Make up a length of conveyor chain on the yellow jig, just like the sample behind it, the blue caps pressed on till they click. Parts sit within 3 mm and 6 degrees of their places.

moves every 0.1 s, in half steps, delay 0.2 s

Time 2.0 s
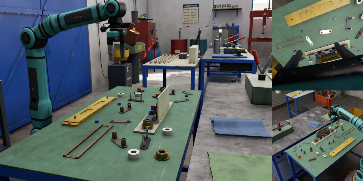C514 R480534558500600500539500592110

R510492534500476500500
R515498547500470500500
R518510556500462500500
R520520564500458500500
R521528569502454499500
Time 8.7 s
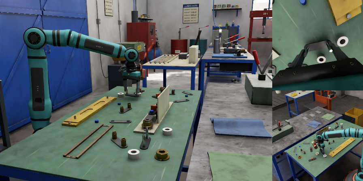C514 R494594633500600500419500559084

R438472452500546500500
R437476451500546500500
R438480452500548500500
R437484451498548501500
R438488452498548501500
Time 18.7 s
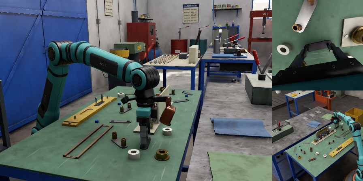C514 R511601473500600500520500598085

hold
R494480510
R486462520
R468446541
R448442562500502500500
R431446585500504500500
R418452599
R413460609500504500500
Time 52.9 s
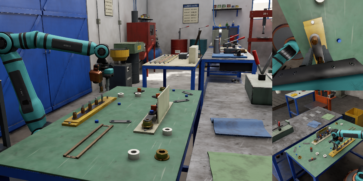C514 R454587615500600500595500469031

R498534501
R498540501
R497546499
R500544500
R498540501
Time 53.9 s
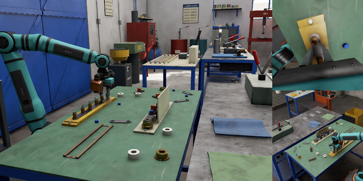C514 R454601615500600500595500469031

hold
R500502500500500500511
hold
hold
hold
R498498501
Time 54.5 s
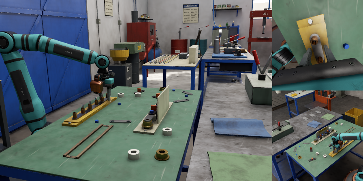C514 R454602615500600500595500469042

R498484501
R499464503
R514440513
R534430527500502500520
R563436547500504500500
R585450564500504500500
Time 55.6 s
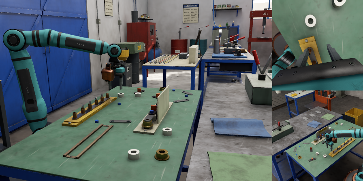C514 R472587628500600499594500466062

R608496581502506499500
R608500581502506499500
R607502579502506499500
R607504579502506499500
R607506579502506499500
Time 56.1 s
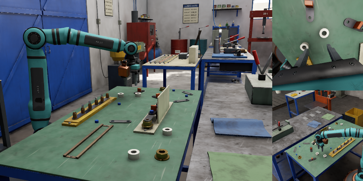C514 R495586646500600500593500462062

R607508579501506497500
R607512579499506498500
R605514579
R605518579502506499500
R605520579502506499500
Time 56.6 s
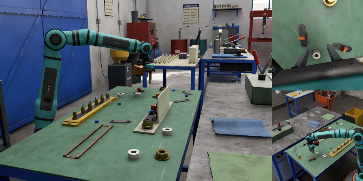C514 R518588663500600499591500458062

R604524577502506499500
R592526569502504499500
R578528559502504499500
R553524541
R533518525
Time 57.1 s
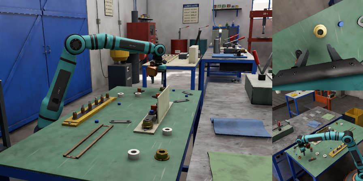C514 R541593680499600499589500455062

R515510510
R505502504
hold
hold
hold
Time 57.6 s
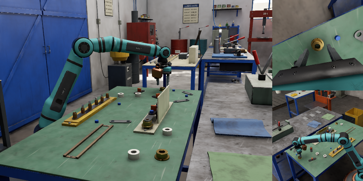C514 R549597686500600500589500454062

hold
hold
R498496497
hold
hold
R496496498
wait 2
R497510502
R498524504
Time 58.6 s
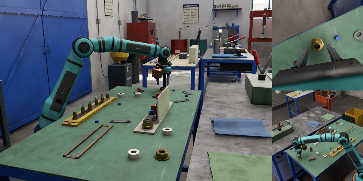C514 R549597685500600500589500454062

R498534504
R498532501
R497524499
R497514499
hold
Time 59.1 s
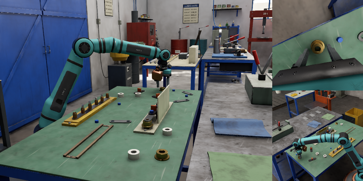C514 R549602686500600500589500454062

R497500499
hold
R497496499500500500468
hold
hold
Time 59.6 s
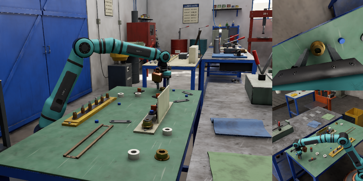C514 R548604686500600500589500454062

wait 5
R489484493
R475472484
R452460468
R429456453
R408456440
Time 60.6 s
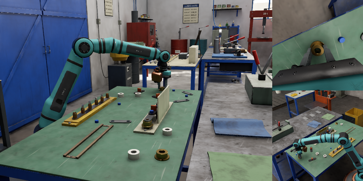C514 R547603685500600500589500454038

R394458431
R387462426
R386466425
R386470425
R386470425
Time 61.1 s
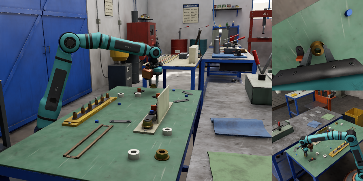C514 R529595673500600500589500454038

R385472423
R385474423
R384476421
R383476424
R383478424
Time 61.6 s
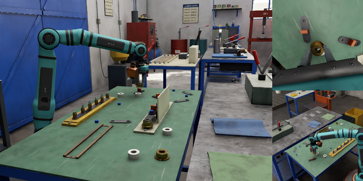C514 R505590656500600500589500454038

R383480424
R383484424
R384486421
R382488422
R386492425
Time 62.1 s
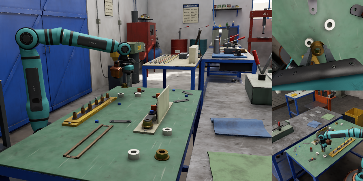C514 R484586642500600500589500454038

R401500435
R423508450
R454514468
R478516485
hold
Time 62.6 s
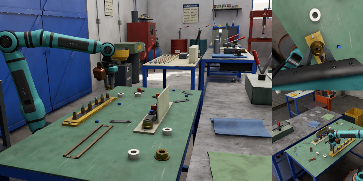C514 R459586625500600501589500454038

R498504501
hold
hold
hold
hold
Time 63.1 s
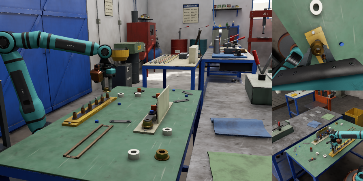C514 R457589623500600500589500454038

hold
R498498501
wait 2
R501512502
R501526502
R501532502
R498528501
R498526501499502498500
R498530501
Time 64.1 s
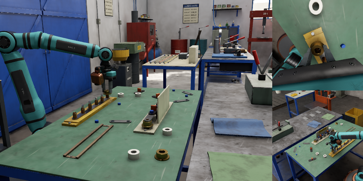C514 R457593624500600500589500454038

R498526501
R498518501
R498510501
hold
hold
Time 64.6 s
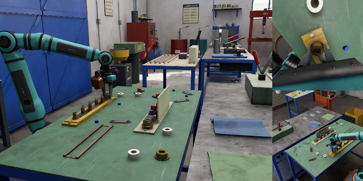C514 R457599624500600500588500453038

R498498501
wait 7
R498496501500500500511
R498498501
hold
R499490503
R503472505500500500511
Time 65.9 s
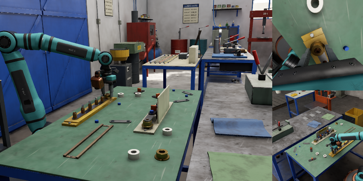C514 R457599624500600500588500453049

R517458522
R537454545
R559464575
R575482595
R576504597
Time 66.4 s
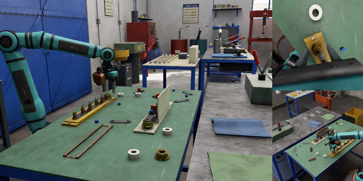C514 R461592628500600500588500453060

R568522588
R548530565
R530530540
R513522518
R503512505
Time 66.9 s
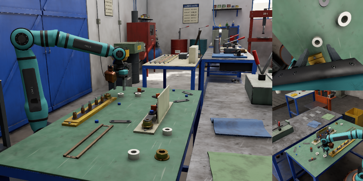C514 R475595646500600499588500453060

hold
hold
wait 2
R498514501
R498530501
R498540501
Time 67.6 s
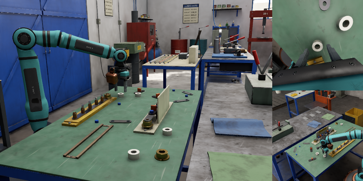C514 R476597648500600500588500453060

R497536499
R497526499
R497516499
hold
hold
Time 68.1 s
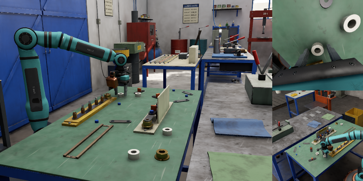C514 R476604648500600500588500453060

hold
R497498499500500500470
hold
hold
hold
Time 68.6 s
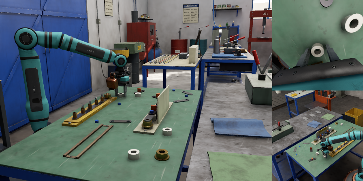C514 R476605648500600500588500453044

hold
hold
R500498500500500500490
hold
hold
R497498499
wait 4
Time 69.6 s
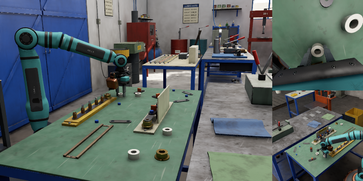C514 R476605648500600500588500453038

R495480496
R490460487500502500500
R479438468502508499500
R465426446502512499500
R451422422500518500500
R439426406500522500500
R434436392498526501500
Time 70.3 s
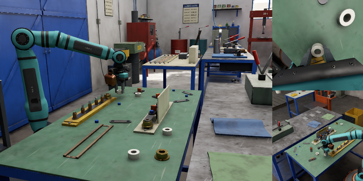C514 R474597643500600500587500450038

R429446387498528501500
R427460380497528499500
R427472383497528499500
R436492396498524501500
R450508420498520501500
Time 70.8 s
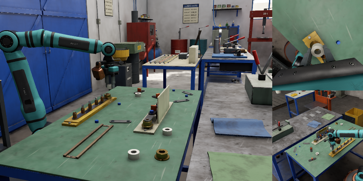C514 R461584621500600501576500435038

R470518451
R484518477
R493512492
R497506499
hold
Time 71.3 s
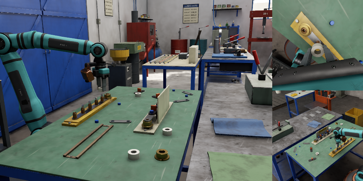C514 R451585606500600500567500426038

hold
hold
R499514503
R499530503
R499540503
R498538501
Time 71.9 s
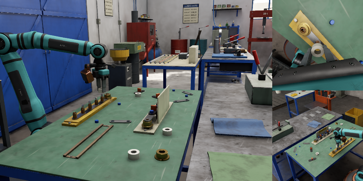C514 R451586605500600500567500426038

R498532501
R498528501
R498528501
R498528501
R498524501
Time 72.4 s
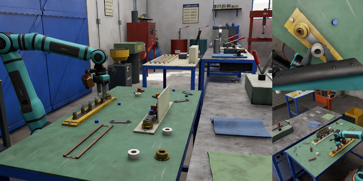C514 R451595606500600500567500426038

R498520501
hold
hold
hold
R498500501500500500511
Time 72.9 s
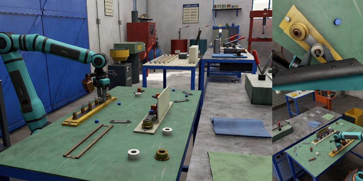C514 R451600606500600500567500426038

hold
hold
hold
R498488501
R501474502
R512456509500500500507
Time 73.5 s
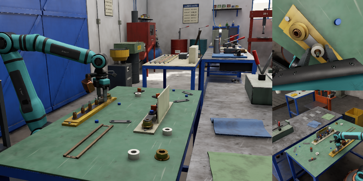C514 R451600606500600500567500426049

R530446524
R554444543500500500504
R576452560
R589462571
R595476577
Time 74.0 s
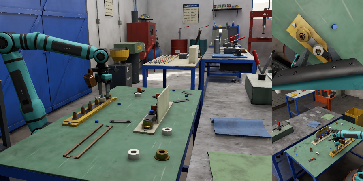C514 R456592609500600500567500426060

R597486578
R597494578
R597502578
R597508578
R596516576
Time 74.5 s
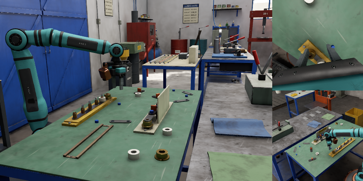C514 R476587625500600499567500426060

R595524575
R588532570
R578536559
R558534545
R537528529
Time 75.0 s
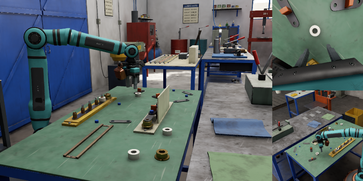C514 R496591641500600499567500426060

R518518515
R506508506
hold
hold
R497498499
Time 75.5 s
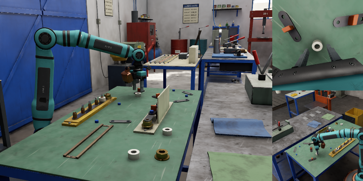C514 R505597648500600500567500426060

hold
hold
hold
R496496498
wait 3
R497514499
R497530499
R496542500
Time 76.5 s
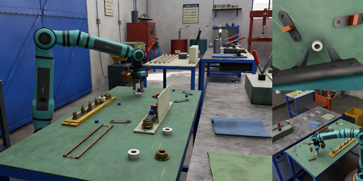C514 R504597648500600500567500426060

R496538500
R497528499
R497516499
hold
R497502499
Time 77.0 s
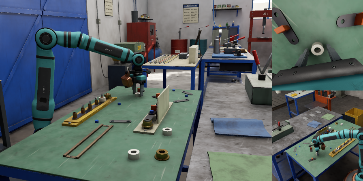C514 R504604648500600500567500426060

hold
R499498498500500500470
hold
hold
hold
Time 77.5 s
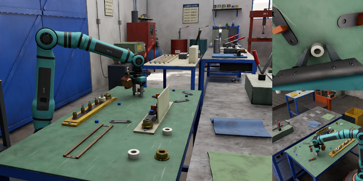C514 R504606648500600500567500426047

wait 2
R492482493500502500500
R482468485500504500500
R462454466500510500500
R444450447500514500500
R426450427500518500500
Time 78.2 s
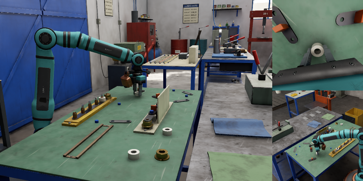C514 R503603646500600500566500425038

R415452415500520500500
R407454410500522500500
R406458408500524500500
R405460407498524501500
R405464407498524501500
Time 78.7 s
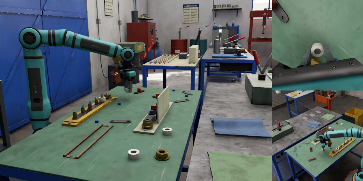C514 R487593630500600501555500417038

R404466405498524501500
R404470405498524501500
R402474404498524501500
R402476404498524501500
R402482404498524501500
